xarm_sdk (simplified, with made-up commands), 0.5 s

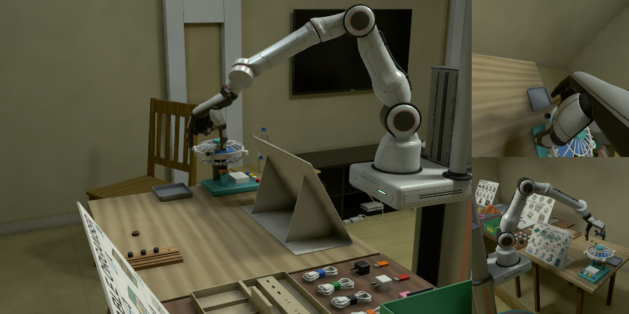R 666 -285 216, 1 0 -100, 76 -65 1, 72, tips 21 3 177, 22 131 178, 9 62 105, -14 57 94, -31 55 85. Base. Camera 1097 1403 631, -29 -92 -26, -95 31 -1
arm.set_servo_cartesian([666.0, -285.2, 215.9, 179.6, -0.2, 49.2])
arm.set_gripper_position(451)
arm.move_thumb(21.3, 2.9, 176.7)
arm.move_index(21.7, 131.1, 178.3)
arm.move_middle(8.9, 61.9, 105.5)
arm.move_ring(-14.4, 56.7, 93.7)
arm.move_little(-30.7, 55.1, 85.1)
base.move(0.0, 0.0, 0.0)

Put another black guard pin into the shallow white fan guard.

arm.set_servo_cartesian([729.4, -182.0, 174.1, 178.9, -1.6, 49.1])
arm.set_gripper_position(272)
arm.move_thumb(21.3, 22.7, 171.8)
arm.move_index(21.2, 109.5, 171.9)
arm.move_middle(8.9, 62.2, 105.3)
arm.move_ring(-14.5, 56.8, 93.7)
arm.move_little(-30.3, 55.2, 85.1)
base.move(0.0, 0.2, 0.0)
